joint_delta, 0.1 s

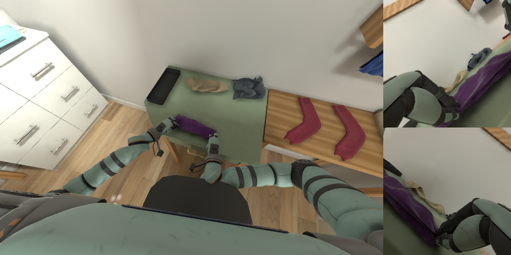R joints 42 27 -92 114 1 -128 150, 380 -38 781, 64 4 -77, 76 -11 63, 0, tips 12 35 105, 18 43 106, 3 43 105. L joints 2 39 -30 114 13 -12 28, 429 132 782, 49 -42 -76, -67 37 -64, 0, tips 13 -33 105, 20 -41 105, 3 -39 105. Torso joints 227. Base. Camera 136 10 1332, 46 8 -88, 13 -99 -2

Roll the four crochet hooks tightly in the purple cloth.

R500501500501501500500511t501491500i499510500m501510501 L502502500500501499501511t500507499i498489500m500487500
